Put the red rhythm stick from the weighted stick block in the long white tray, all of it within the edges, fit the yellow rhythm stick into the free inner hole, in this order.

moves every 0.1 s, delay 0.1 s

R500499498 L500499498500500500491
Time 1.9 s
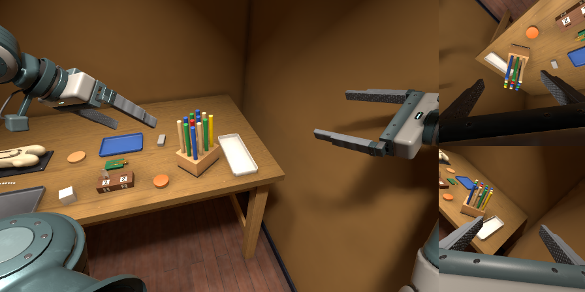C539 R570564363446530578566458562128e597619272 L447571362543577547411528537128e351534279

L502498501
L505498506501501501475
L512498516502503503500
R501499499 L519497526502505506470
L526499537503507508500
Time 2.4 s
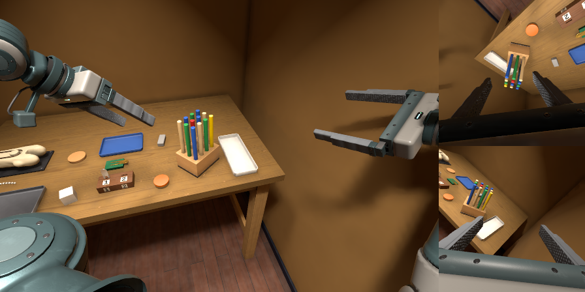C539 R570564363446530578566458562128e597619273 L450571365543577547411525539079e352534283

L532502546504508509476
L535507550504508509500
L536512551504508509481
L535518550504508509500
L533524549504508509500
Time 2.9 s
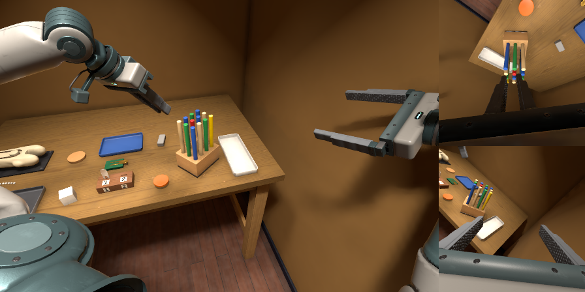C539 R570564363446530578566458562128e597619272 L463574385538580546414512550021e362540316

L530528544503507508500
L527529538503506506500
L521526528503505505500
L514520519
L507512510502502502500
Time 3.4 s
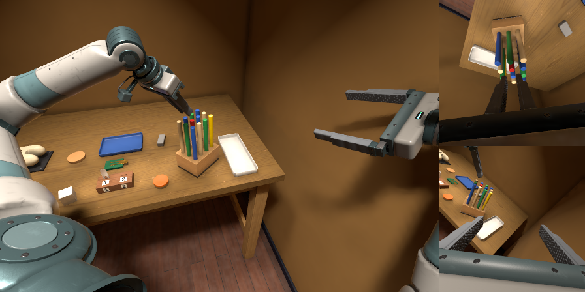C539 R570564362446530578566458562128e597619272 L475586403534583545419502559021e377558340

L503505504
hold
hold
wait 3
L500496498
hold
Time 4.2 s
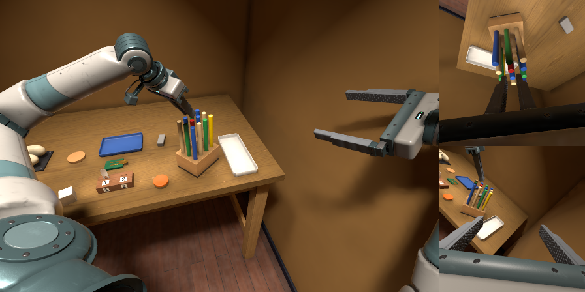C539 R570564362446530578566458562128e597619272 L476589405534583545420500560021e380560342

hold
hold
L500499498
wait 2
L501504499
L502509500
L503516501
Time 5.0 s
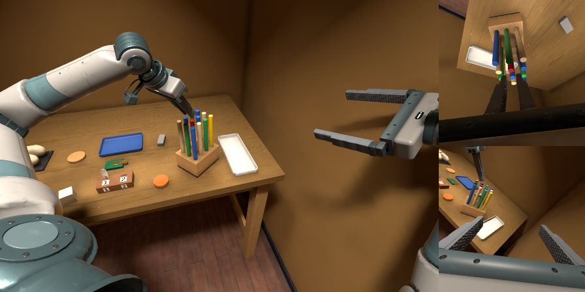C539 R570564362446530578566458562128e597619272 L476588405534582545420500560021e380560342

L503519502
L503522502
L503521502
L503519502
L502514501
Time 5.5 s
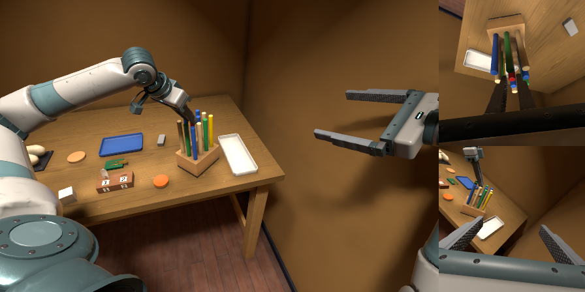C539 R570564362446530578566458562128e597619272 L477597406534583545420500560021e379562341

L501508500
L501504499
hold
hold
hold
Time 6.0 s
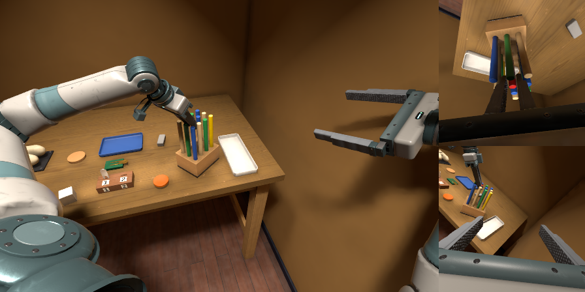C539 R570564362446530578566458562128e597619272 L478601407534582545420500560021e379562341

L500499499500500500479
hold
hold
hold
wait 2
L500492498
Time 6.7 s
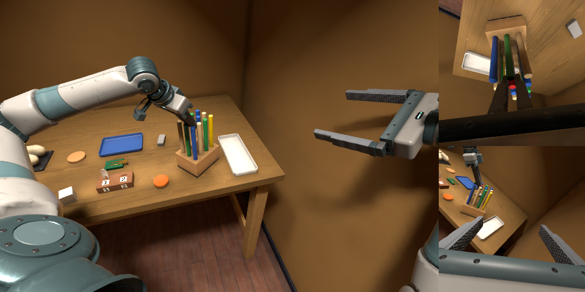C539 R570564362446530578566458562128e597619272 L478602407534583545420500560015e379562341

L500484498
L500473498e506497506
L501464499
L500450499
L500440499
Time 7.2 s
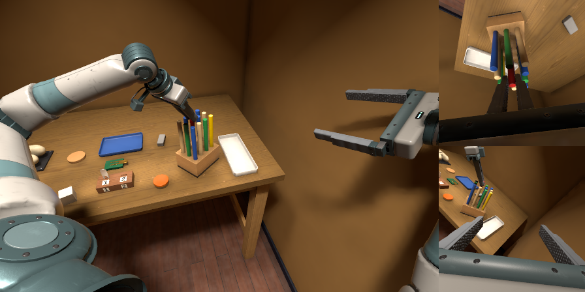C539 R570564362446530578566458562128e597618272 L478592407534583545420500560016e380561342

L500432498
L501429498
L501428498
L501429498
Re499500500 L501433498500499500500e533477523
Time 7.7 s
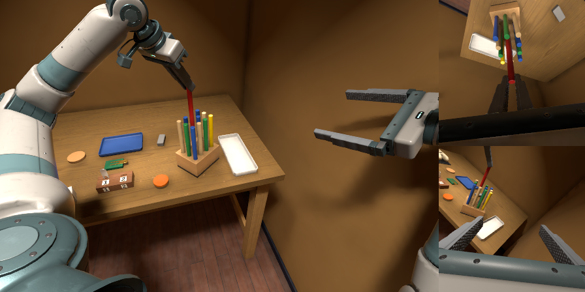C539 R570564362446530578566458562128e597618272 L478563407534583545420501560015e390560351

L502441498500497500500e526469516
L505456498499491497500e517471510
L509471498498486494500e510476505
L512486498496481491500e507484503
L513495498496479489500
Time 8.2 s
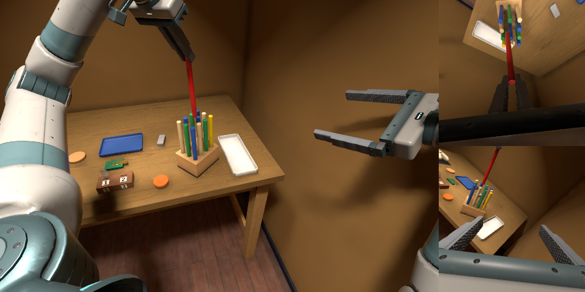C539 R570564362446530578566458562128e597619272 L480544407532582547414505551015e401549358

L514502498496479489500
L514506498496479489500
L514508497496479489500
L514508497496479489500
L514508497496479489500
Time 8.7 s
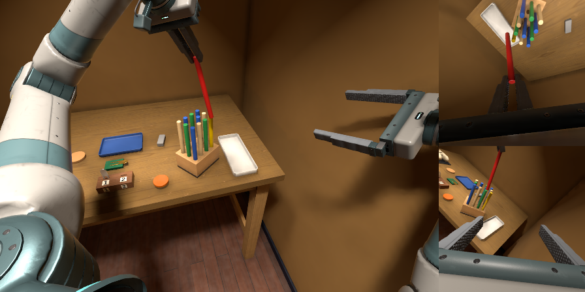C539 R570564362446530578566458562128e597619272 L485546406530580552405523520015e403548360

L514509498496479488500
L513510497496479488500e508503504
L513511497496479488500e504499502
L513510497497479488500e504498502
L513511497497479488500e508501504
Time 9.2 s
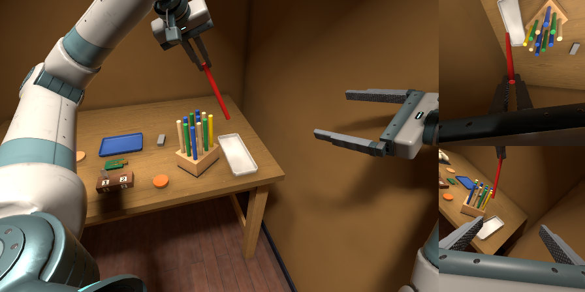C539 R570564362446530578566458562128e597619272 L491550406527578556409540488015e407549361

L513512497497479488500e509505505
L513512498497480488500
L512513498497480488500
L512513497497479487500
L512513497498479487500
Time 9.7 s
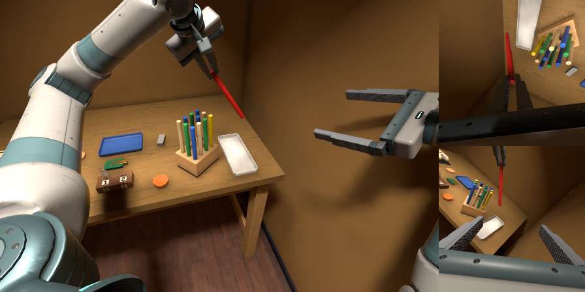C539 R570564362446530578566458562128e597618272 L496556406523576560426554460015e410550363

L512514497498479487500e510500504
L512515498498480487500e510501504
L512514498498480487500e510501504
L512516497498480487500e511505505
L512516497498480487500e510501504
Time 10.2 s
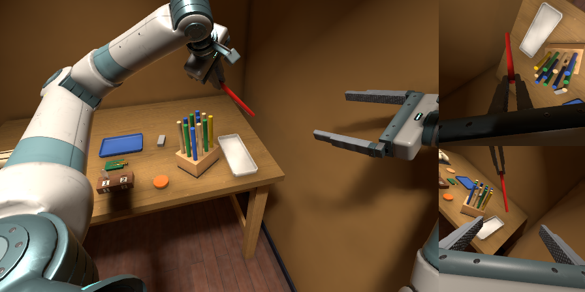C539 R569564362446530578566458562128e597619272 L501563406518574564454564439015e414552365

L511516498499480486500e512502504
L511516497499480486500
L511517497499480486500
Re500499499 L511519497499480486500e513504505
L510519498500480486500e514504505
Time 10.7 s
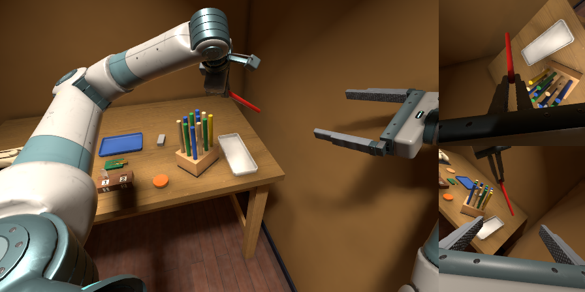C539 R569563362446530578566458562128e597618272 L506570405513572568488569429015e420553367

L510519498500480486500e513504505
L510520497500480486500e514504505
L510520497500480486500e515504505
L510520497501481486500
L510521497501481485500e515510504
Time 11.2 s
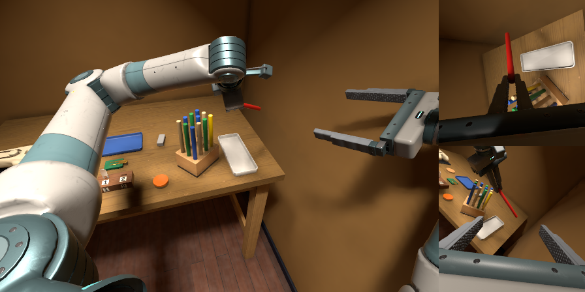C539 R569563362446530578566458562128e597618272 L511579405506570571524568431015e425555369

L509523498501481485500e516507503
L509523498501481485500e517508503
L509524497502481485500e518505503
L509525497502481485500e519508503
L509525498502481485500e518511503
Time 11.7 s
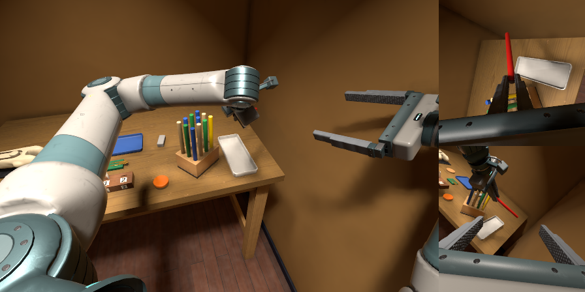C539 R569564362446530578566458562128e597619272 L514591405501568574557560444015e431559371

L508526498502481485500e517511503
L508527497503481485500e520511502
L507526497503481485500e518514502
L508527497503481485500
L507529498503481485500
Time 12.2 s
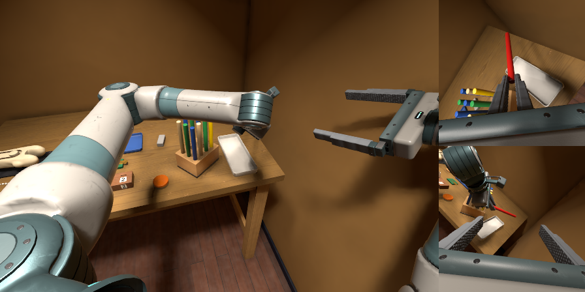C539 R569564362446530578566458562128e597618272 L518602404494565575582546467015e439563372

L507530498504482485500
L507531498504482485500
L507531497505482485500
L506532497505482485500
L506533497505482485500e518531493
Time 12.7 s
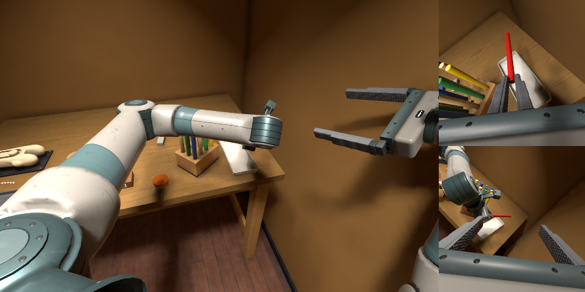C539 R569563362446530578566458562128e597618272 L521615404487563576596527494015e446574371

L505533498505482485500e517530492
L505531498505484487500e515526493
L504527498505486488500e513523493
L504523498505489490500e511519494
L503519498504491492500
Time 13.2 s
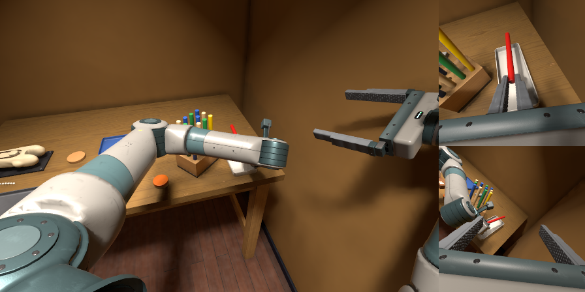C539 R569564362446530578566458562128e596619272 L523630404480561577598507520015e452587368

L502512498502494495500
hold
hold
L500499498
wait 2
L501501496e503498501
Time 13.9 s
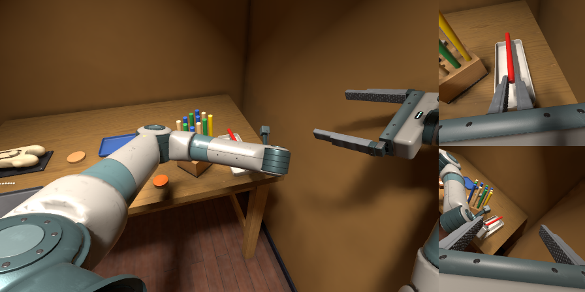C539 R569564362446530578566458562128e597618272 L523634403478560577596500527015e455591367

L502504493e505497501
L502512491e505500500
L502518491
L501522494
L501521496
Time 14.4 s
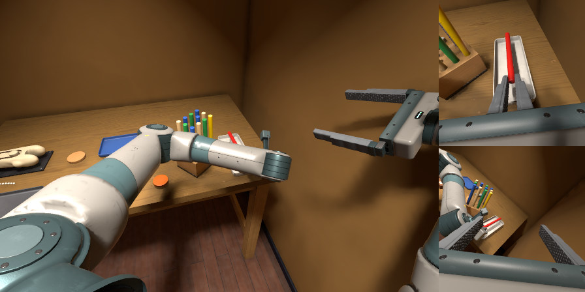C539 R569564362446530578566458562128e596618272 L524638401478560577596500527015e456592367

L500517498
L500511498
L500506499
L500502499500500500520
L500500499
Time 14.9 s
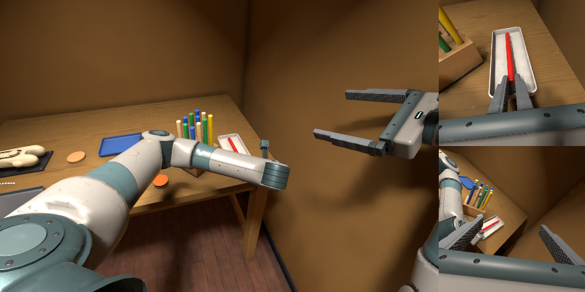C539 R569564362446530578566458562128e597618272 L524645401478560577596500527015e456595365

hold
hold
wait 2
L500493498
L500486497
L501472495e503481507
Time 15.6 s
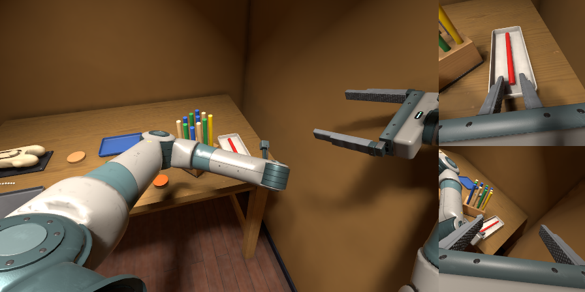C539 R569564362446530578566458562128e597618272 L524645401478560577596500527035e456595365

L501460494500501499500e504462513
L499448495499503499500e498450516
L496442497497507499492e488445515
L491439501495510500500e476438513
L488439504494514500500e463439509
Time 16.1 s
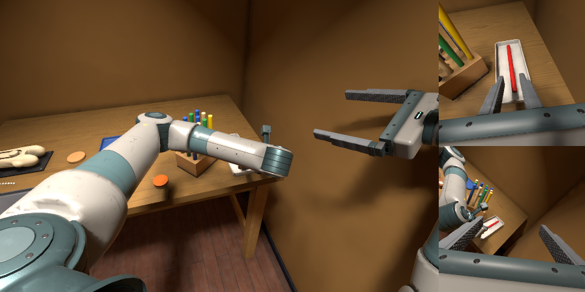C539 R569564362446530578566458562128e596619272 L524628399482561577597499523026e455580370

L484440506493516499500e452447503
L482442507491518499495e445458497
Re500500500 L480446508491519500500e441464492
L478451509491520500500
L477459510491520501500
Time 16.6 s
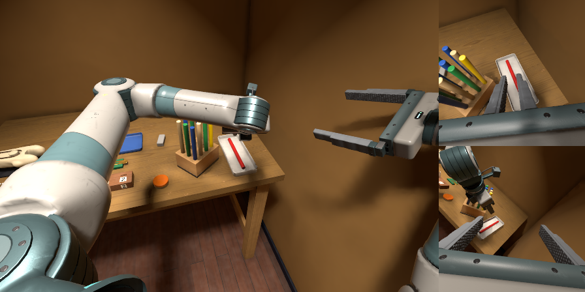C539 R569564362446530578566458562128e597619272 L517603402500570572600500499022e434558371

L475465510491520501500
L474472511492520502500
L472478511492520502500
L471484511492521503500
L470490511492521503500
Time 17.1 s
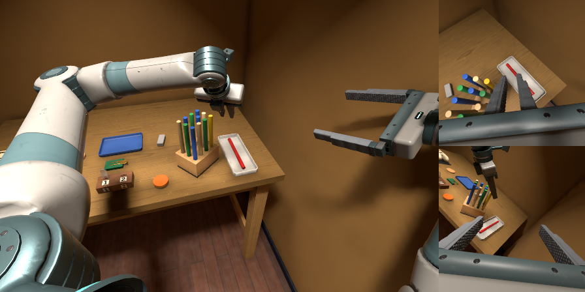C539 R569564362446530578566458562128e597619272 L507590407519579559595500469022e411551363

L471495511493520503500
L472500510494518503500
L478502508495514503500
L484502505497510503500
L491501502498505502500
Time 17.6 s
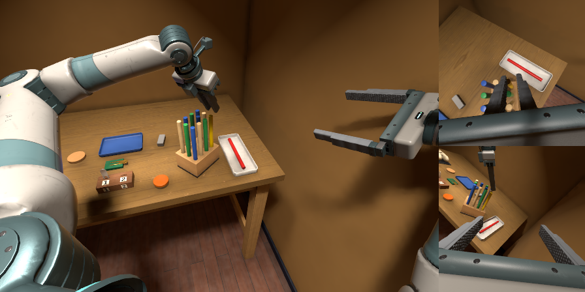C539 R570564362446530578566458562128e597619272 L494588412530585543583499444022e397551356

hold
hold
hold
L501505499
L502511500
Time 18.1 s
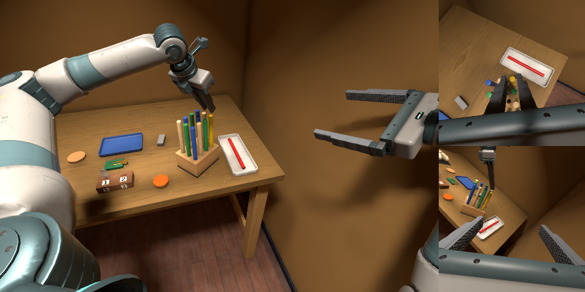C539 R570564362446530578566458562128e597619272 L492589413530587540580500440022e396551355

L503518501
L503521502
L503523502e502505501
L503522503e501505501
L502519502e502503501
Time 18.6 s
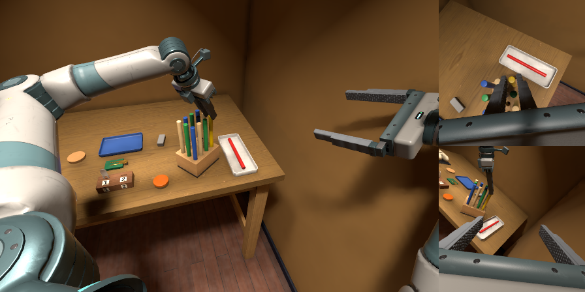C539 R570564362446530578566458562128e597619272 L493597414530587540580500440022e396553355

L502515501
L502509500
L501505499
hold
hold
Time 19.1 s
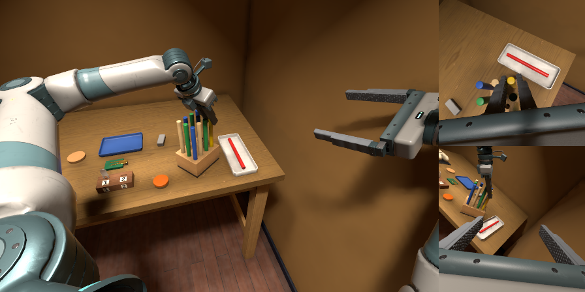C539 R570564362446530578566458562128e597619272 L494603415530587540580500440022e396554355

hold
L500498499500500500479
hold
hold
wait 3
L501492498
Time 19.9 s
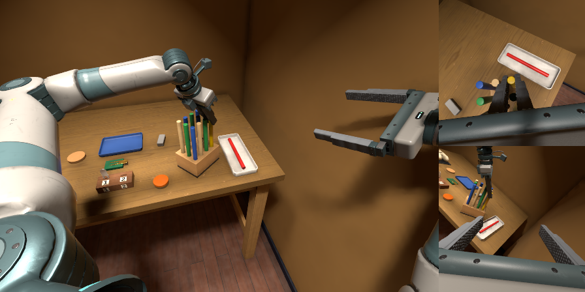C539 R570564362446530578566458562128e597619272 L494603415530587540580500440015e396554355

L501485498
L501475499
L500466499
L500454499
L500443498
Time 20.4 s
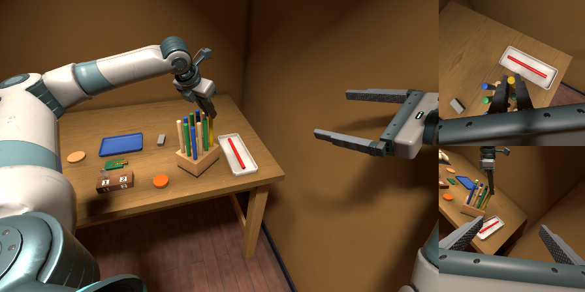C539 R570564362446530578566458562128e597619272 L494594415530587540580500440015e397552356

L501435498
L501431498e515476507
L500430498
L500430498
L499434498
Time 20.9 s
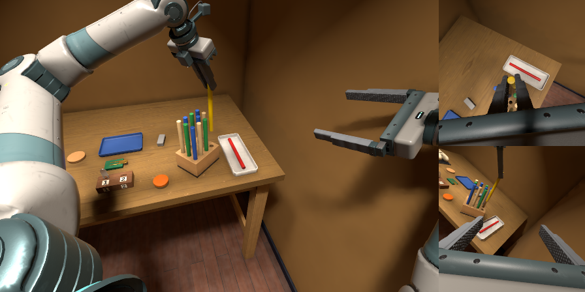C539 R570564362446530578566458562128e597618272 L494567415530587540580499440015e401544358

L498441497
L489456493
L479473487
L467490482
L462501479
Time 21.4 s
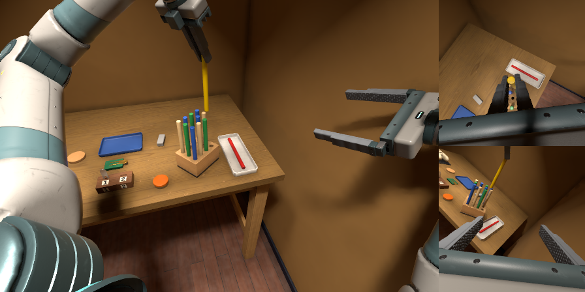C539 R569564362446530578566458562128e597618272 L489547413530587540580500440015e405536359

L466506481
L476506485
L488503491
L495501496
L499499498
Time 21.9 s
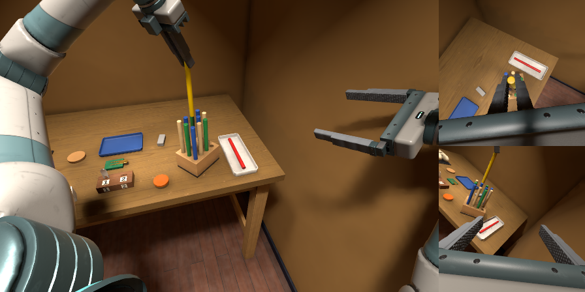C539 R570564362446530578566458562128e597618272 L478549407530587540580500440015e395539353

hold
hold
L500505498e497500498
L501513498
L501528498
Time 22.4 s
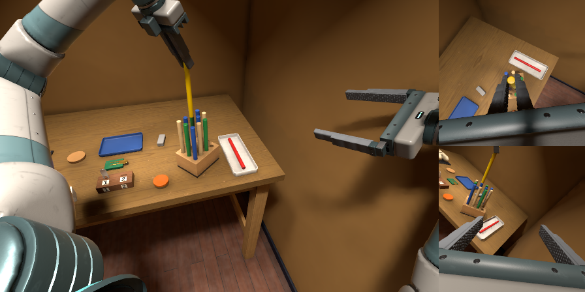C539 R570564362446530578566458562128e597619272 L478550407530587540580500440015e394540353

L500541498
L500555498
L499561498
L500561498
L500555498
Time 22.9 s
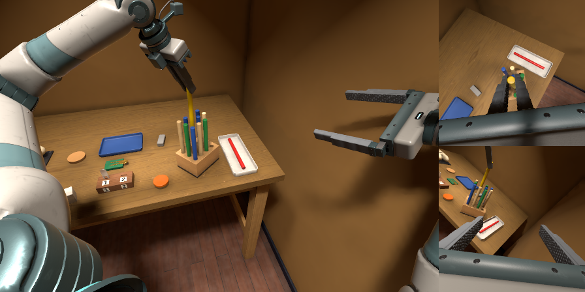C539 R570564362446530578566458562128e597619272 L478571407530587540580500441015e388546349

L500542498
L500528498
L500515497
hold
hold
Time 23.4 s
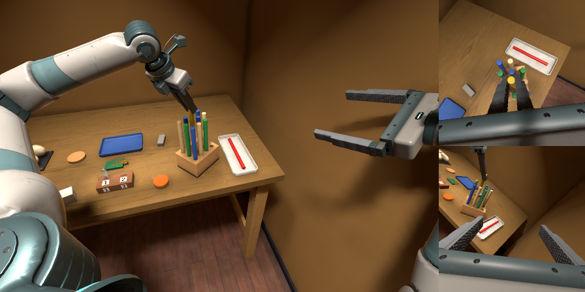C539 R570564362446530578566458562128e597619272 L478586407530587540580500440015e383551346

hold
L501501500
L501503500
L501506500
L501508499
L500513499
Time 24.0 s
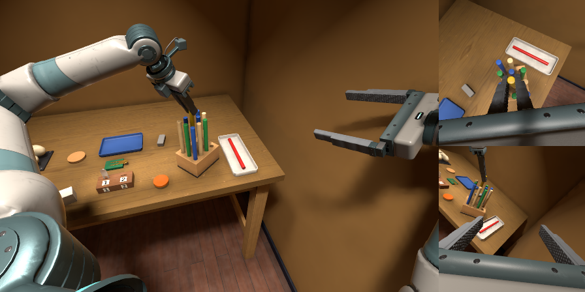C539 R570564362446530578566458562128e597619272 L478588407530587540580500440015e383551346

L500517498
L500521498
L500523498
L500523498
L500521498
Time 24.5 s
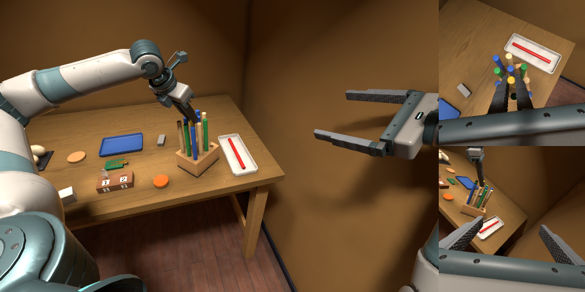C539 R570564362446530578566458562128e597619272 L478597407530587540580500440015e382553345

L500516498
L500511498
hold
hold
hold
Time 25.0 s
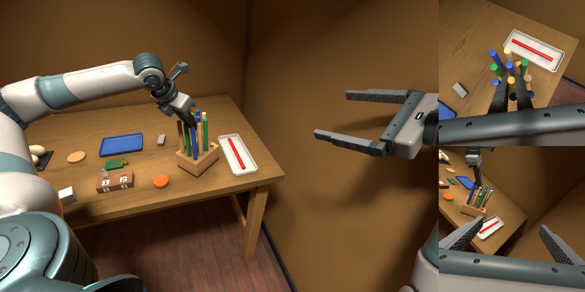C539 R570564362446530578566458562128e597619272 L478603407530587540580500440015e381554344

hold
hold
L501500499
hold
hold
L500500499500500500510
L500500498500500500505
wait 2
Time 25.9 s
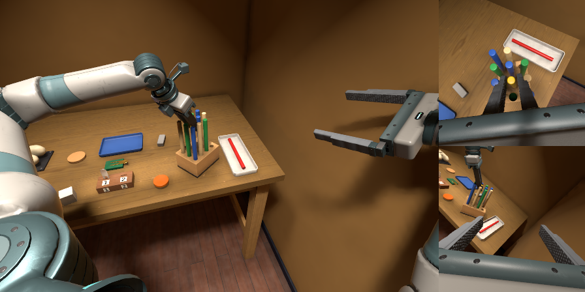C539 R570564362446530578566458562128e597619272 L478604407530587540580500440021e382555344

L500495499
L501490499
L501482499
L501473498
L500463498e505491503
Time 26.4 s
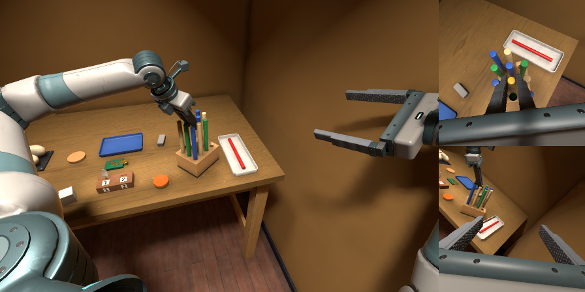C539 R570564362446530578566458562128e597619272 L478601407530587540580500440020e382554344

L500453496e506489505
L498447489e505488504
L497445476e502488501
L496449465
L494457459
